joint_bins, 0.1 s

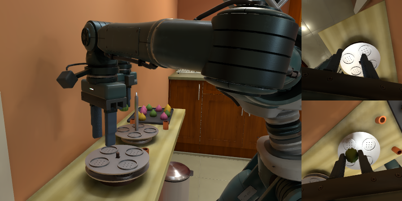R joints 101 9 -99 75 -76 86 -93, 499 2 987, -2 0 -100, -38 -92 1, 32. L joints 110 73 -102 110 -83 93 -88, 408 358 1004, 2 0 -100, 82 -57 2, 46. Torso joints 380. Base. Camera 188 800 1188, 24 -95 -21, -97 -25 1

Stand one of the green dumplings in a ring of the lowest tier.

126 126 127 127 127 127 128 70 128 128 128 128 128 128 128 107 128 128 128 128
